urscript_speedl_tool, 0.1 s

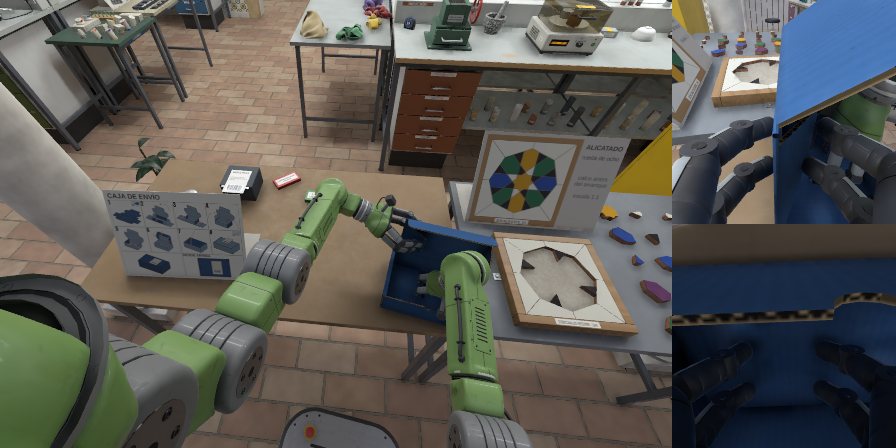R 286 782 364, 6 96 25, -95 -1 30, 49, tips 19 -32 147, 18 32 146, -18 33 147, -18 -32 147. L 218 638 459, 90 34 -27, -29 0 -96, 30, tips 19 33 146, 18 -14 147, -18 -14 147, -18 23 147. Base. Camera 806, 0 79 62, 100 0 0

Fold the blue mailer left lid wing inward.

speedl(in_tool([0.000, 0.000, 0.000, 0.00, 0.00, 0.00]), a=5) # right
rq_move(153) # right
set_thumb([0.000, 0.000, 0.000]) # right
set_index([0.000, 0.000, 0.000]) # right
set_middle([0.000, 0.000, 0.000]) # right
set_ring([0.000, 0.000, 0.000]) # right
speedl(in_tool([-0.001, -0.010, -0.003, 0.00, 0.00, 0.00]), a=5) # left
rq_move(203) # left
set_thumb([0.000, 0.000, 0.000]) # left
set_index([0.000, 0.013, 0.001]) # left
set_middle([0.000, 0.014, 0.000]) # left
set_ring([0.000, 0.000, 0.000]) # left
set_base([0.000, 0.000, 0.00])
